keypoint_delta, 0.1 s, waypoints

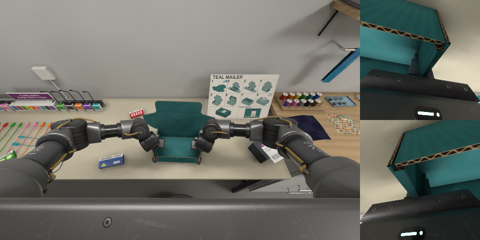R 114 763 334, 1 95 31, -100 0 4, 9. L -136 757 347, 1 94 34, -100 0 4, 9. Base. Head 0 55. Camera 786, 0 82 57, 100 0 0

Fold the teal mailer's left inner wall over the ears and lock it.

R499505499498497506507497506 L498510500505500500495500500 B500500500 E502498
